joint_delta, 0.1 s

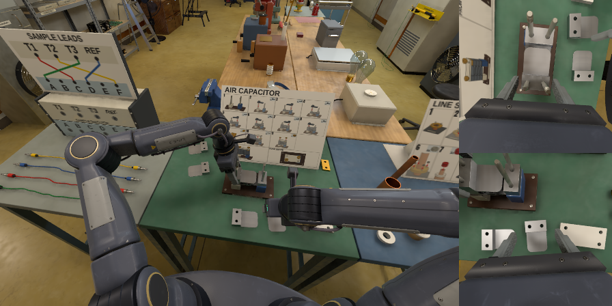R joints 33 32 75 137 100 -59 85, 356 -102 63, 42 6 -91, 14 -99 0, 80. L joints 27 60 75 95 118 -77 -30, 473 47 74, 0 -29 -96, -100 1 0, 70. Torso joints 495. Base. Camera 52 11 629, 68 10 -73, 14 -99 0

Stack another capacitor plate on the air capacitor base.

L502494507498507498503500
